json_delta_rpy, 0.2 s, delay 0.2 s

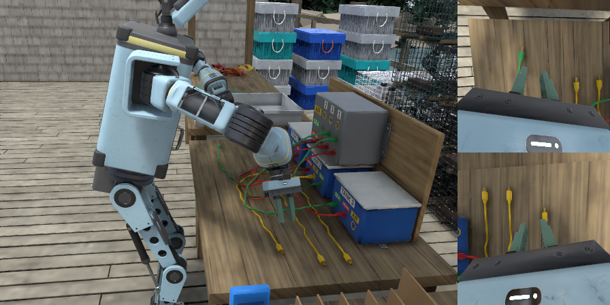R 412 -376 101, 10 -49 -87, -98 -21 0, 27. L 327 409 120, 13 48 -87, 97 -26 1, 27. Base. Camera 72 -1358 738, 14 91 -38, 99 -14 3

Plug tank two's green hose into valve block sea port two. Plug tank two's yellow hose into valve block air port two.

{"right": {"position": {"x": -7.6, "y": -9.0, "z": -20.6}, "rotation": {"roll": 0.0, "pitch": 0.0, "yaw": -0.8}}, "left": {"position": {"x": -7.7, "y": 17.5, "z": -24.6}, "rotation": {"roll": -0.1, "pitch": -0.1, "yaw": 0.5}}}
